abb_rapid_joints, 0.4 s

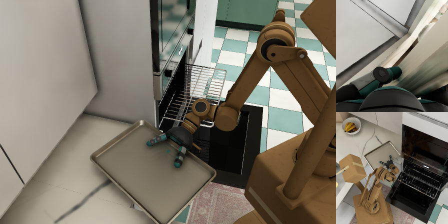R joints -41 45 163 57 70 -78, 317 476 38, -26 82 -51, -15 48 86, 94, tips 0 10 103, 70 41 119, -70 41 119. Torso joints 90. Camera -274 791 874, 65 -35 -68, -47 -88 0
MoveAbsJ [-40.8,44.8,163.3,57.5,70.3,-77.8], vmax, fine, tool0;
g_MoveTo 93.7;
Set_thumb [0.0,9.5,103.3];
Set_index [70.2,40.5,119.2];
Set_middle [-70.3,40.6,119.1];
Set_torso [90.2];

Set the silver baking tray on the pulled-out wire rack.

MoveAbsJ [-37.2,31.3,161.1,56.0,76.9,-81.1], vmax, fine, tool0;
g_MoveTo 100.7;
Set_thumb [0.0,23.4,76.5];
Set_index [68.3,39.6,120.2];
Set_middle [-68.4,39.6,120.1];
